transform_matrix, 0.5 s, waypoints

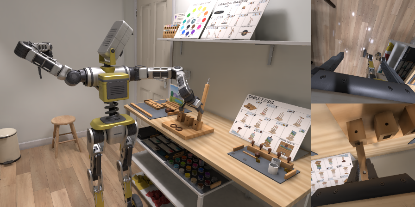R -364 -485 160, 1 -72 -69, 100 2 0, 21. L 382 315 329, 0 0 -100, 0 -100 0, 110. Base. Camera -1332 491 612, 81 -52 -29, -53 -85 3
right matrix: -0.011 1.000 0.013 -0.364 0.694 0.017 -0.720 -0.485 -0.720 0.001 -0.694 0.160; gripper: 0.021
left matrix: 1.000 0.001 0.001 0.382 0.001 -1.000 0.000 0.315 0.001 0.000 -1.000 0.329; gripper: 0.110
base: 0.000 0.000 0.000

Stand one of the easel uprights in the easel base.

right matrix: -0.010 1.000 0.013 -0.364 0.694 0.016 -0.720 -0.483 -0.720 0.002 -0.694 0.148; gripper: 0.000
